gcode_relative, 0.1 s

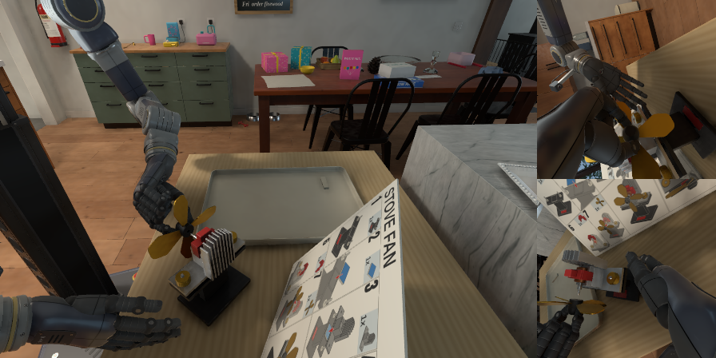R 482 -97 121, -21 94 -29, 84 2 -55, 29, tips 55 104 74, 27 143 97, 4 154 102, -18 145 97, -40 123 85. L 481 14 141, 85 -15 -51, 20 98 5, 10, tips 15 -28 124, 15 -63 125, 7 -45 63, -11 -42 56, -22 -42 51. Base. Camera 801 -249 497, -37 74 -56, 90 45 -1

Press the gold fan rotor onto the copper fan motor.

T1 G91 G1 X10.8 Y17.7 Z-3.0 A-0.3 B-0.3 C3.5 S29.4
T2 G91 G1 X0.8 Y-0.3 Z-0.7 A0.0 B0.0 C0.0 S0.0
